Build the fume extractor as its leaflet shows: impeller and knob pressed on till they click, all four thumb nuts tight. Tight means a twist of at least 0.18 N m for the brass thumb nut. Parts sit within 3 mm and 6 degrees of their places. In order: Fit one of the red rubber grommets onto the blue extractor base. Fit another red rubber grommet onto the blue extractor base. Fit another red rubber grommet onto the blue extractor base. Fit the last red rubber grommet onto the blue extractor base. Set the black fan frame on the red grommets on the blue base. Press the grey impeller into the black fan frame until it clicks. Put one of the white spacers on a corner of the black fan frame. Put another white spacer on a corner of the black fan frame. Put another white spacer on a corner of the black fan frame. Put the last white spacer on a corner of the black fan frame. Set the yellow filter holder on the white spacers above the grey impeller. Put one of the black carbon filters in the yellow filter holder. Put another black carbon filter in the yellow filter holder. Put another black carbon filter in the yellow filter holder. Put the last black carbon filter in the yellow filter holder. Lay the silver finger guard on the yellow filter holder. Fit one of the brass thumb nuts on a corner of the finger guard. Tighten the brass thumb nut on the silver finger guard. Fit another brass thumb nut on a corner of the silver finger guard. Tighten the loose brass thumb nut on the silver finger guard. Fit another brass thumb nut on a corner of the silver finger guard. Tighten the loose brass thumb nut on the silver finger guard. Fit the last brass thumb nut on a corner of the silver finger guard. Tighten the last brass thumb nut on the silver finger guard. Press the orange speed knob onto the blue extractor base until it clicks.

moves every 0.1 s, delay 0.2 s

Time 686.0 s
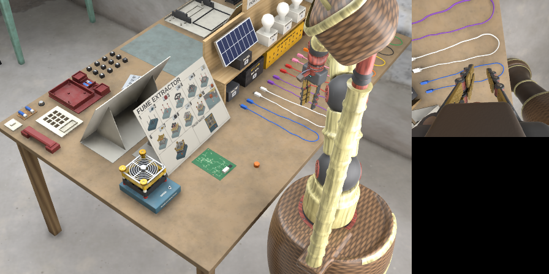C545 R608849659500600500565500424033e604710580

B501459501
B501453500
B501449500
B500446501
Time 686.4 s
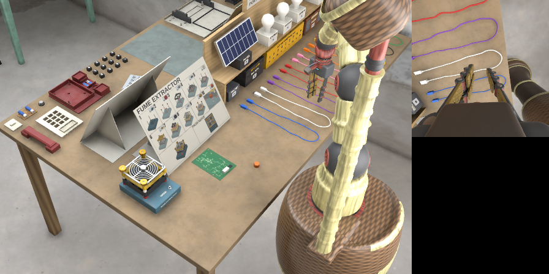C545 R618849672500600500565500424033e613710592

B500445501
B501446501
B501449500
B501452500
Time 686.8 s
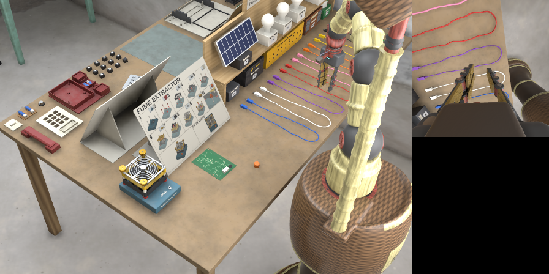C545 R632849691500600500565500424033e627710610

B501457501
B500464501
B500473500
B500481500
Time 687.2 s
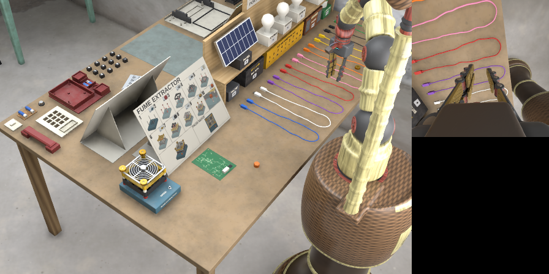C545 R643849707500600500565500424033e639710626

B500490500
hold
hold
hold
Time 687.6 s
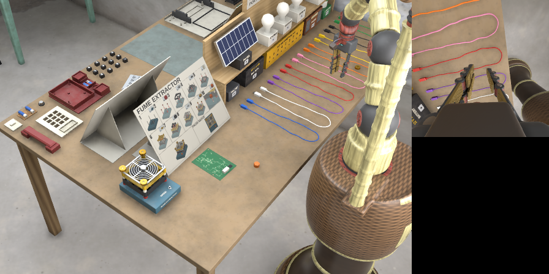C545 R648849712500600500565500424033e644709633

hold
R502498500500500500505
R502490501
R505482505
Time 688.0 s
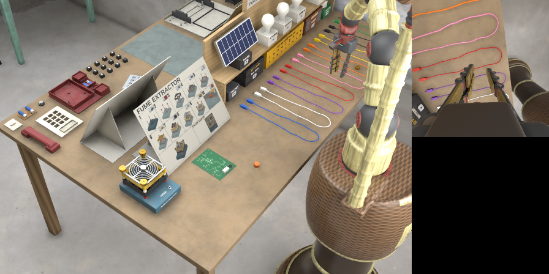C545 R648849712500600500565500424033e644710633

R514486515
R524496526
R531504536
R534507540
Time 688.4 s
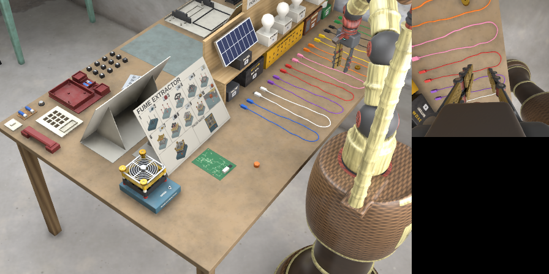C545 R652844717500600500565500424038e645709633

R534509540
R534508539
R534507539
R534507539
